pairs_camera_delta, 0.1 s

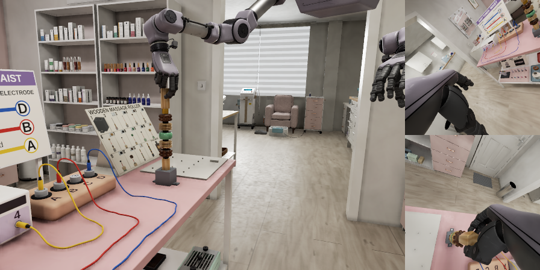R -133 -152 1039, -24 86 45, 59 50 -63, 27, tips 14 27 124, 22 68 125, 5 70 125, -11 40 60, -27 38 55. L 493 -92 765, -7 100 -6, 86 9 50, 96, tips 15 12 123, 26 -105 124, 5 -106 125, -16 -106 122, -40 -102 103. Base. Camera 1141, 1 -98 -18

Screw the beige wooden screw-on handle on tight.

R: position x=-2 y=+0 z=+0 rotation rx=-0.3 ry=+26.5 rz=+5.5 grip=-15 thumb thumb_x=+5 thumb_y=+30 thumb_z=-12 index index_x=-1 index_y=-18 index_z=-5 middle middle_x=+0 middle_y=-17 middle_z=-6 ring ring_x=+0 ring_y=+0 ring_z=-2 little little_x=+0 little_y=+1 little_z=-2 | L: position x=+0 y=+0 z=+0 | base forward=+0 left=+0 turn_left=+0.0
